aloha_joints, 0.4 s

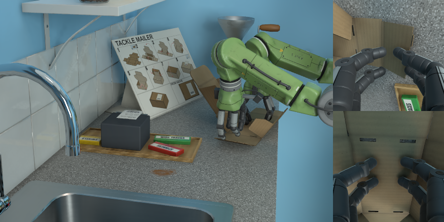R joints -13 -27 82 55 125 141 -42, 447 -108 18, 0 0 -100, -100 -1 0, 36, tips 18 -25 147, 18 27 147, -18 23 147, -18 -26 147. L joints -1 -20 75 62 136 153 33, 465 113 57, -1 -33 -95, 4 94 -33, 9, tips 18 14 145, 18 -11 143, -18 -12 144, -18 37 148. Torso joints 742. Base. Camera 121 1423 532, 37 -88 -30, -92 -40 1
[-0.013, -0.354, 1.305, 1.074, 2.380, 2.675, 0.571, 0.07, 0.018, 0.014, 0.145, 0.018, -0.011, 0.143, -0.018, -0.012, 0.144, -0.018, 0.037, 0.148, -0.233, -0.479, 1.433, 0.952, 2.184, 2.464, -0.730, 0.29, 0.018, -0.025, 0.147, 0.018, 0.027, 0.147, -0.018, 0.023, 0.147, -0.018, -0.026, 0.147, 0.742, 0.000, 0.000, 0.000]

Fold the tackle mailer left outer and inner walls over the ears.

[0.015, -0.359, 1.378, 1.009, 2.350, 2.738, 0.493, 0.19, 0.018, 0.020, 0.146, 0.018, -0.020, 0.146, -0.018, -0.020, 0.146, -0.018, 0.004, 0.141, -0.236, -0.475, 1.388, 0.977, 2.214, 2.427, -0.692, 0.28, 0.018, -0.025, 0.147, 0.018, 0.026, 0.148, -0.018, 0.025, 0.146, -0.018, -0.027, 0.148, 0.741, 0.000, 0.000, 0.000]
